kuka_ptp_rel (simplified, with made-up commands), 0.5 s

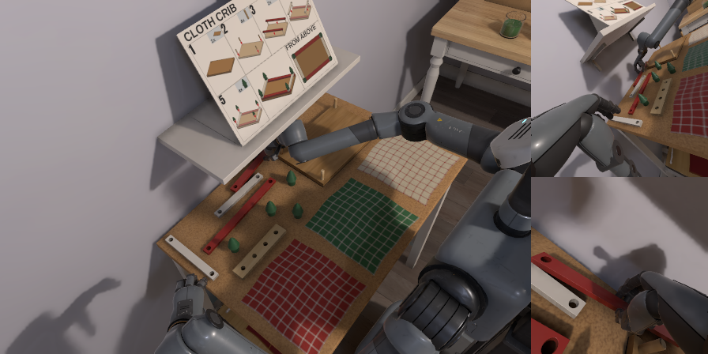R joints 80 26 -87 59 52 -48 66, 778 -23 23, 8 1 -100, 100 5 8, 20, tips 15 47 119, 27 82 125, 6 85 124, -13 38 60. L joints 8 43 41 106 80 -99 -35, 483 487 147, 20 -16 -97, -78 57 -26, 96, tips 17 13 122, 29 -106 123, 6 -107 125, -18 -107 121. Torso joints 555. Base. Camera 65 584 1058, 49 -41 -77, -72 -69 -9

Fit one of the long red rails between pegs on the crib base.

R: PTP_REL {A1 0.92, A2 0.79, A3 0.90, A4 1.12, A5 0.77, A6 -1.34, A7 -0.71}
R: GRIP(5.0)
